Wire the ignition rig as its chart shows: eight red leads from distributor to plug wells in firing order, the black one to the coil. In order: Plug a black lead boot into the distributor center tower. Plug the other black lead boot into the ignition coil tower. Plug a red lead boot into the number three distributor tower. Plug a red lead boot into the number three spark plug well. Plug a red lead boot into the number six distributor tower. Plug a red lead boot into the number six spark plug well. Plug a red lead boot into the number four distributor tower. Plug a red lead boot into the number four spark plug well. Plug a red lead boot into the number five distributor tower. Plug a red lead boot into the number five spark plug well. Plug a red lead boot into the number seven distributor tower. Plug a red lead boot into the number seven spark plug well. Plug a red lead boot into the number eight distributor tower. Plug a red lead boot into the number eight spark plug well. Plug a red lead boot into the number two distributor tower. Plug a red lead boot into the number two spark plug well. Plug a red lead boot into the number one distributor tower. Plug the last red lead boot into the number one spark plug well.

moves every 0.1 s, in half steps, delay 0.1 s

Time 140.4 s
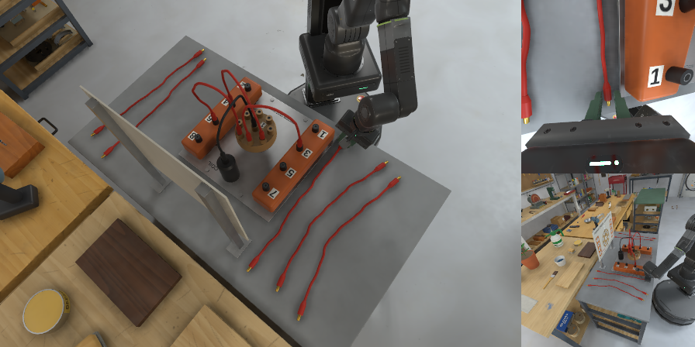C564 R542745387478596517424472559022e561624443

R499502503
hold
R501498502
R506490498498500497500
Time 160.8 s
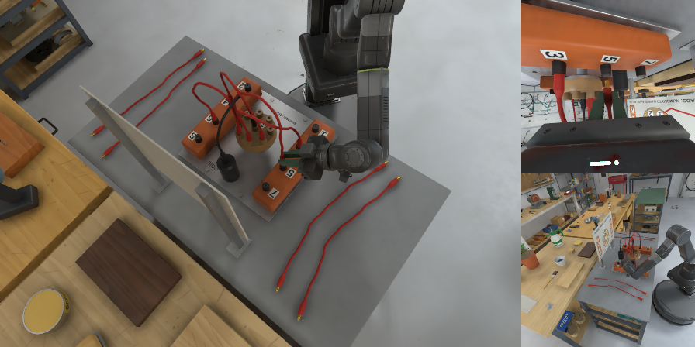C564 R494717362420552528467500406014e552638421

R499512503
R499512503
R501510502
R501510502
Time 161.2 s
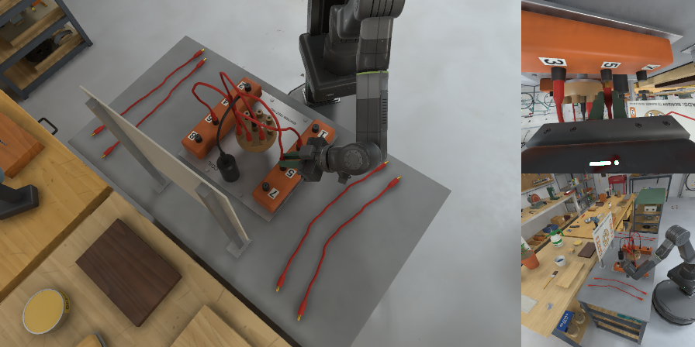C564 R494720362419552528467500406014e552639420

hold
hold
hold
hold
R499506503
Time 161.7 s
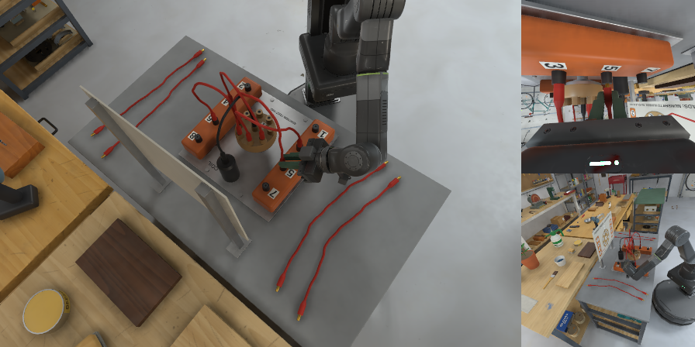C564 R494721362419552528467500406014e552639419

R499514503
R499518503
R499520503
R499518503
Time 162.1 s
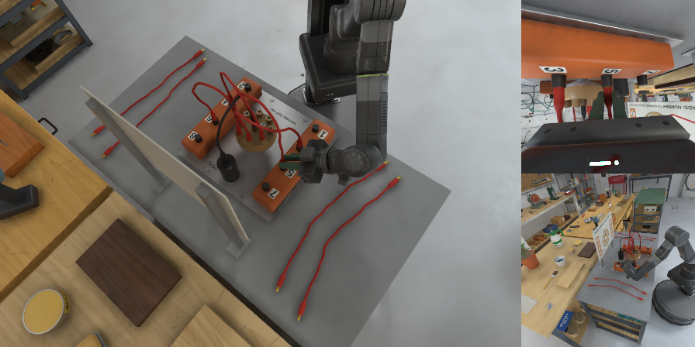C564 R494723362419551528467500406014e552640418

hold
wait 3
R499504503
R499496503
hold
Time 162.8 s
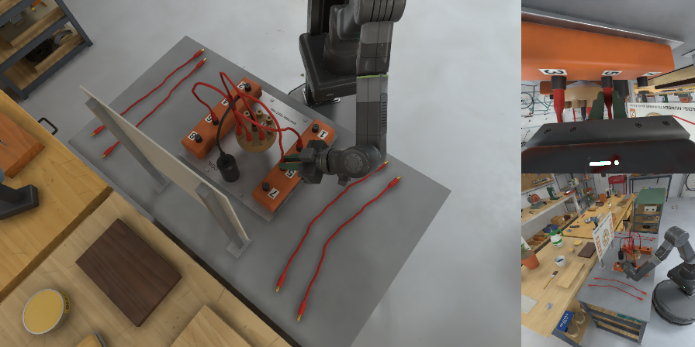C564 R494723362419552528467500406014e552640419

hold
hold
hold
hold
R501498502
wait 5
